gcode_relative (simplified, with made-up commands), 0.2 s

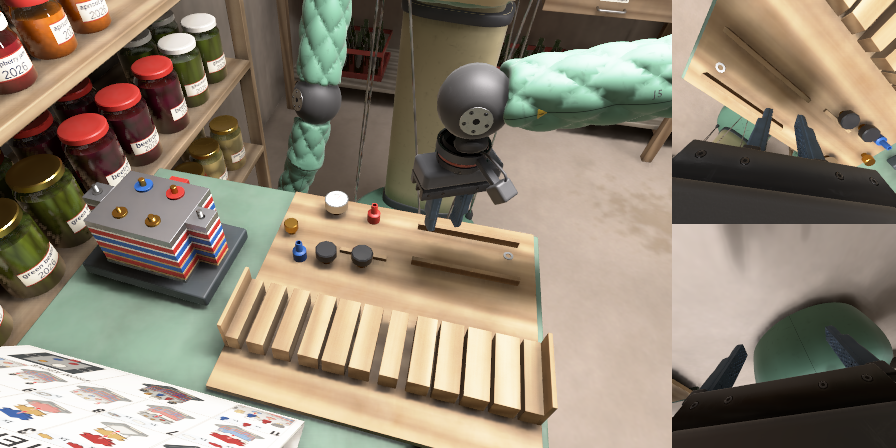R 267 -297 199, -36 34 -87, -87 -46 18, 110. L 621 136 935, 0 -1 -100, 55 -83 0, 32. Base. Camera 1115 158 1441, -62 -25 -74, -37 93 -1

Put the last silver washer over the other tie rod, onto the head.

T2 G91 G1 X-17.0 Y53.3 Z-11.2 A-0.4 B-0.2 C-6.6 S31.8
